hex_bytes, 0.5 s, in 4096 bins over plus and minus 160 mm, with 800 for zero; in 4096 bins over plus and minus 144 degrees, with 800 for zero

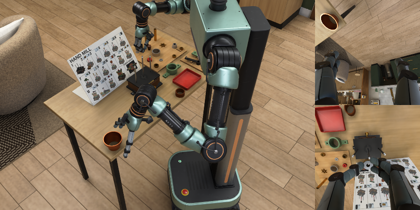R -102 1100 1468, -2 100 -1, -68 -2 -73, 13, tips 0 -17 145, 12 14 146, -12 14 146. L -161 1028 787, -44 89 -13, 27 -1 -96, 126, tips 0 75 145, 12 -74 147, -12 -74 147. Base. Camera 1382, -2 73 69, 100 2 0

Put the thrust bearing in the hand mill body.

7FF81B802800800800FFF8008008008008008008008008007F0810819800800800000800800800800800800800800800803805800
